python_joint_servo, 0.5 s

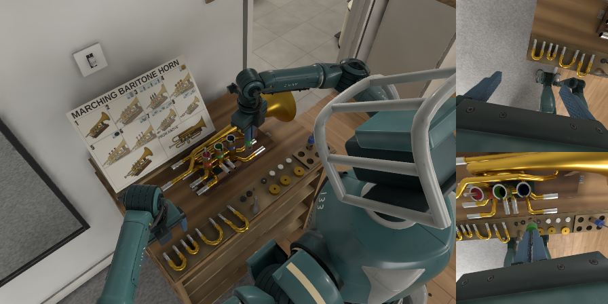R joints 89 23 -80 91 -91 100 -120, 470 -64 236, -1 0 -100, 15 -99 0, 5. L joints 131 77 -123 125 -79 91 -135, 349 329 247, 1 0 -100, 0 -100 0, 110. Torso joints 353. Base. Camera -20 396 1037, 48 -37 -80, -64 -77 -3
right.servo_j([1.549, 0.398, -1.401, 1.594, -1.581, 1.740, -2.102])
right.gripper.move(0.005)
left.servo_j([2.279, 1.348, -2.144, 2.176, -1.386, 1.580, -2.356])
left.gripper.move(0.110)
torso.move(0.353)
base.move(0.000, 0.000, 0.000)

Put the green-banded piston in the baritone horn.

right.servo_j([1.619, 0.086, -1.415, 1.056, -1.606, 1.738, -2.517])
right.gripper.move(0.000)
left.servo_j([2.279, 1.348, -2.144, 2.177, -1.386, 1.579, -2.355])
